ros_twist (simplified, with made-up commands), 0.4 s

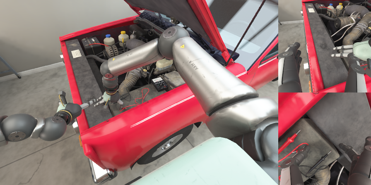R 592 -63 1028, 6 10 -99, 53 84 12, 80, tips 0 -50 145, 23 103 129, 0 48 146, -23 102 129. L 585 95 1167, 82 -23 -53, -27 -96 0, 126, tips 0 76 145, 23 -74 147, 0 -74 147, -23 -74 147. Base. Head -25 48. Camera 128 -32 1647, 60 -28 -74, -42 -91 0

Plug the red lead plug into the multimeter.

right_twist: {linear: {x: 0.062, y: -0.015, z: -0.001}, angular: {x: 0.01, y: 0.01, z: -0.28}}
right_gripper: {position: 0.080}
right_thumb: {thumb_x: 0.000, thumb_y: 0.000, thumb_z: 0.000}
right_index: {index_x: 0.000, index_y: 0.000, index_z: 0.000}
right_middle: {middle_x: 0.000, middle_y: 0.000, middle_z: 0.000}
right_ring: {ring_x: 0.000, ring_y: 0.000, ring_z: 0.000}
left_twist: {linear: {x: 0.000, y: 0.000, z: 0.000}, angular: {x: 0.00, y: 0.00, z: 0.00}}
left_gripper: {position: 0.126}
left_thumb: {thumb_x: 0.000, thumb_y: 0.000, thumb_z: 0.000}
left_index: {index_x: 0.000, index_y: 0.000, index_z: 0.000}
left_middle: {middle_x: 0.000, middle_y: 0.000, middle_z: 0.000}
left_ring: {ring_x: 0.000, ring_y: 0.000, ring_z: 0.000}
cmd_vel: {linear: {x: 0.000, y: 0.000}, angular: {z: 0.000}}
head: {pan: 0.00, tilt: 0.00}
